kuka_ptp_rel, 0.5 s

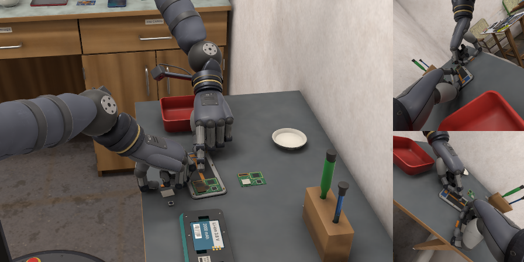R joints 18 45 -70 105 -3 -45 63, 401 -146 878, 4 1 -100, 95 32 4, 15, tips 17 26 107, 17 68 108, 7 44 74, -10 41 65, -22 39 59. L joints 44 20 -92 60 -35 25 75, 466 -40 867, 5 -37 -93, -14 92 -37, 0, tips 32 -78 94, 29 -110 122, 5 -41 64, -10 -38 59, -22 -37 55. Torso joints 920. Base. Camera 509 -868 1489, -6 83 -56, 100 7 -1

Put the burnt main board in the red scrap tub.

R: PTP_REL {A1 3.50, A2 1.42, A3 1.11, A4 2.31, A5 4.89, A6 -1.47, A7 -3.00}
R: GRIP(10.2)
R: SET_thumb({thumb_x 0.4, thumb_y 1.5, thumb_z 0.6})
R: SET_index({index_x 0.7, index_y -1.3, index_z -0.7})
R: SET_middle({middle_x -0.2, middle_y 0.3, middle_z 0.7})
R: SET_ring({ring_x 0.0, ring_y 0.1, ring_z 1.4})
R: SET_little({little_x 0.4, little_y 0.0, little_z 0.4})
L: PTP_REL {A1 -0.03, A2 -0.03, A3 0.07, A4 -0.14, A5 0.03, A6 0.13, A7 -0.07}
L: SET_index({index_x -0.6, index_y -0.1, index_z -1.4})
